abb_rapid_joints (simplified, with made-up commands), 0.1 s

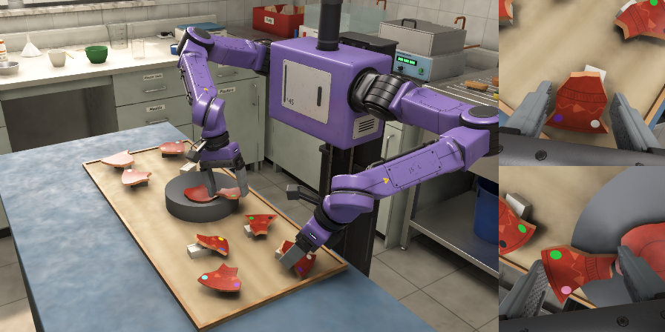R joints 108 3 67 78 103 76 13, 473 101 69, -11 21 -97, 48 -85 -24, 82. L joints 130 83 39 101 -37 -73 139, 484 368 48, 17 -51 -84, -92 -39 5, 69. Torso joints 721. Base. Camera 1079 984 672, -54 -71 -44, -80 60 1
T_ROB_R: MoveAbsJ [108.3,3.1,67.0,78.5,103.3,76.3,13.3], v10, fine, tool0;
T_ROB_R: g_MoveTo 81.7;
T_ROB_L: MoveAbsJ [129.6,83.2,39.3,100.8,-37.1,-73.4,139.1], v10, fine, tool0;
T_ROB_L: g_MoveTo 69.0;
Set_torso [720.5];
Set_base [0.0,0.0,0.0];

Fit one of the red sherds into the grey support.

T_ROB_R: MoveAbsJ [108.0,3.2,66.8,78.6,103.1,75.9,13.5], v30, fine, tool0;
T_ROB_R: g_MoveTo 75.0;
T_ROB_L: MoveAbsJ [128.9,82.6,39.0,100.8,-37.2,-71.9,138.3], v40, fine, tool0;
